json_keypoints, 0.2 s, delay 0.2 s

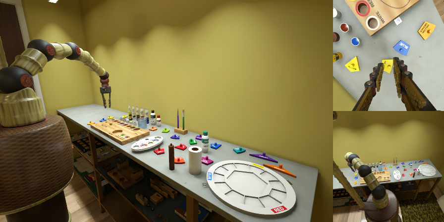R 560 571 138, -1 -2 -100, -93 37 0, 24. Base. Camera 170 -976 446, 55 80 -25, 82 -57 -3
{"arm": {"points": [561.9, 573.7, 258.0, 580.8, 563.2, 138.0, 540.1, 579.4, 138.2]}, "base": [0.0, 0.0, 0.000]}

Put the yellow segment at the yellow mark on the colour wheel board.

{"arm": {"points": [573.5, 629.5, 197.7, 594.1, 622.2, 77.7, 552.1, 635.0, 77.7]}}
